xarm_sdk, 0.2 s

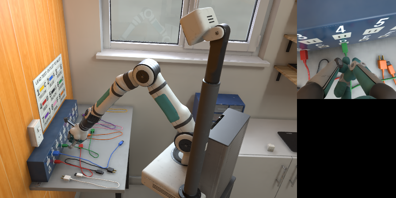R 670 217 60, 51 28 -82, -32 -82 -48, 22, tips 0 24 109, -23 9 81, 14 20 147, 4 -8 128, -23 -8 146. Base. Camera -285 824 944, 51 -71 -48, -80 -60 5
arm.set_servo_cartesian([669.8, 216.6, 59.7, -149.8, -19.1, -32.0])
arm.set_gripper_position(118)
arm.move_thumb(0.0, 23.8, 109.2)
arm.move_index(-22.6, 9.1, 81.2)
arm.move_middle(14.2, 19.7, 146.5)
arm.move_ring(4.3, -7.7, 128.3)
arm.move_little(-23.3, -7.8, 146.2)
base.move(0.0, 0.0, 0.0)

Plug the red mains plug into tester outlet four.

arm.set_servo_cartesian([665.1, 212.7, 62.0, -148.3, -19.5, -41.0])
arm.set_gripper_position(154)
arm.move_thumb(0.0, 28.2, 100.4)
arm.move_index(-19.5, 6.9, 93.6)
arm.move_middle(14.3, 20.1, 146.5)
arm.move_ring(8.8, -11.1, 122.2)
arm.move_little(-23.3, -7.9, 146.2)
base.move(-0.1, 0.0, 0.0)
